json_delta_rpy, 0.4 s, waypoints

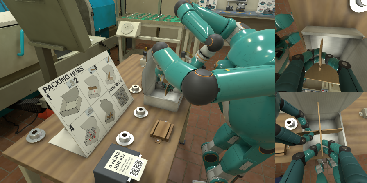R 334 -18 1004, 44 -19 -88, -32 -95 5, 0, tips 0 -6 146, 12 8 146, -12 9 147. L 397 6 973, -21 -36 -91, 95 -30 -10, 0, tips 0 8 145, 12 -7 146, -12 -8 147. Base. Camera 453 795 1422, 10 -85 -52, -99 -12 1

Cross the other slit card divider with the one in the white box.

{"right": {"position": {"x": 0.2, "y": 0.2, "z": -24.5}, "thumb": {"thumb_x": 0.0, "thumb_y": 12.2, "thumb_z": -5.4}, "index": {"index_x": 0.0, "index_y": -10.9, "index_z": -5.0}, "middle": {"middle_x": 0.0, "middle_y": -11.7, "middle_z": -4.9}}, "left": {"position": {"x": 0.3, "y": 0.0, "z": 0.0}, "thumb": {"thumb_x": 0.0, "thumb_y": -12.8, "thumb_z": -6.2}, "index": {"index_x": 0.0, "index_y": 8.6, "index_z": -3.7}, "middle": {"middle_x": 0.0, "middle_y": 10.3, "middle_z": -4.4}}, "base": {"forward": 0.0, "left": 0.1, "turn_left": 0.0}}
